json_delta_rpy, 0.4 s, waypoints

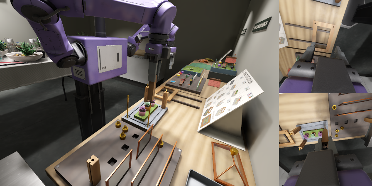R 491 -136 241, 0 -1 -100, 6 -100 1, 21. L 393 235 206, 0 0 -100, -100 -2 0, 67. Base. Camera 689 -560 392, -47 77 -43, 84 54 7

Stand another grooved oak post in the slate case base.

{"right": {"position": {"x": 0.6, "y": 0.7, "z": -11.9}, "rotation": {"roll": 0.6, "pitch": 0.1, "yaw": -2.3}, "grip": 0.00}, "left": {"position": {"x": -0.1, "y": -1.0, "z": 0.0}}}
